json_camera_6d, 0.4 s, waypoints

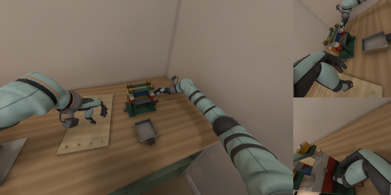R 43 -19 645, -87 45 -18, -29 -19 94, 12, tips 14 27 104, 17 50 105, 8 52 105. L -188 80 387, -4 77 63, -44 55 -71, 30, tips 12 -18 105, 20 -61 105, 5 -61 105. Base. Camera 475, 4 -78 -63
{"right": {"position": [0.043, -0.019, 0.645], "rotation": [-0.393, -0.870, -0.297, -0.290, -0.189, 0.938], "gripper": 0.012, "thumb": [0.014, 0.027, 0.104], "index": [0.017, 0.050, 0.105], "middle": [0.008, 0.052, 0.105]}, "left": {"position": [-0.188, 0.080, 0.387], "rotation": [0.897, 0.307, -0.317, -0.439, 0.553, -0.708], "gripper": 0.030, "thumb": [0.012, -0.018, 0.105], "index": [0.020, -0.061, 0.105], "middle": [0.005, -0.061, 0.105]}, "base": [0.000, 0.000, 0.000]}

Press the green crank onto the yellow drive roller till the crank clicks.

{"right": {"position": [0.032, -0.015, 0.642], "rotation": [-0.395, -0.870, -0.297, -0.291, -0.188, 0.938], "gripper": 0.000, "thumb": [0.019, 0.066, 0.080], "index": [0.016, 0.027, 0.094], "middle": [0.004, 0.033, 0.094]}, "left": {"position": [-0.187, 0.079, 0.387], "rotation": [0.899, 0.303, -0.315, -0.435, 0.553, -0.711], "gripper": 0.030, "thumb": [0.012, -0.019, 0.105], "index": [0.020, -0.060, 0.106], "middle": [0.005, -0.060, 0.105]}, "base": [0.000, 0.000, 0.000]}
